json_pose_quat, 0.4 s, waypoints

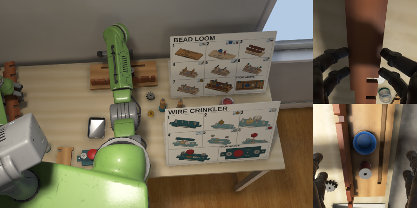R 627 -166 87, 0 0 -100, 100 1 0, 126, tips 19 -74 146, 18 74 147, -18 74 147, -18 -74 147. L 497 286 119, 0 0 -100, 18 -98 0, 47, tips 18 31 146, 18 -32 146, -18 -32 146, -18 31 146. Base. Camera -103 -269 1469, 37 -2 -93, -6 -100 0
{"right": {"position": [0.627, -0.166, 0.087], "rotation": [0.000, 0.702, 0.712, 0.000], "gripper": 0.126, "thumb": [0.019, -0.074, 0.146], "index": [0.018, 0.074, 0.147], "middle": [-0.018, 0.074, 0.147], "ring": [-0.018, -0.074, 0.147]}, "left": {"position": [0.497, 0.286, 0.119], "rotation": [0.001, -0.996, -0.088, 0.001], "gripper": 0.047, "thumb": [0.018, 0.031, 0.146], "index": [0.018, -0.032, 0.146], "middle": [-0.018, -0.032, 0.146], "ring": [-0.018, 0.031, 0.146]}, "base": [0.000, 0.000, 0.000]}

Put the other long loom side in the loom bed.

{"right": {"position": [0.627, -0.164, 0.019], "rotation": [0.000, 0.705, 0.709, 0.000], "thumb": [0.019, -0.074, 0.147]}, "left": {"rotation": [0.000, -0.996, -0.088, 0.001], "gripper": 0.032, "thumb": [0.018, 0.016, 0.142], "index": [0.018, -0.010, 0.140], "middle": [-0.018, -0.011, 0.140], "ring": [-0.018, 0.011, 0.141]}}
